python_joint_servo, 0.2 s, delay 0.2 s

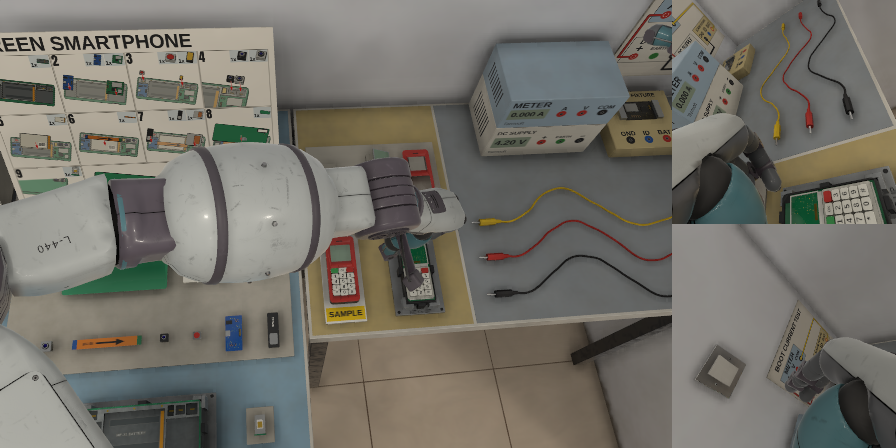R joints 32 110 37 137 -116 84 -8, 634 -364 423, 91 25 -34, 16 -95 -27, 119, tips 21 -14 152, 30 130 154, 6 130 155. L joints 150 29 -113 121 86 -40 18, 600 -93 54, 8 10 -99, -26 96 8, 23, tips 25 -28 134, 25 -88 136, 9 -54 93. Torso joints 277. Camera 296 160 861, 40 -15 -90, -23 -97 6
right.servo_j([0.566, 1.925, 0.644, 2.392, -2.018, 1.469, -0.147])
right.gripper.move(0.119)
right.move_thumb(0.021, -0.014, 0.152)
right.move_index(0.030, 0.130, 0.154)
right.move_middle(0.006, 0.130, 0.155)
left.servo_j([2.611, 0.511, -1.969, 2.109, 1.509, -0.702, 0.310])
left.gripper.move(0.023)
left.move_thumb(0.025, -0.028, 0.134)
left.move_index(0.025, -0.088, 0.136)
left.move_middle(0.009, -0.054, 0.093)
torso.move(0.277)

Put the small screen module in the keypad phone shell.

right.servo_j([0.562, 1.923, 0.641, 2.395, -2.024, 1.467, -0.143])
left.servo_j([2.641, 0.426, -2.008, 2.052, 1.286, -0.820, 0.713])
left.move_thumb(0.025, -0.027, 0.134)
torso.move(0.280)
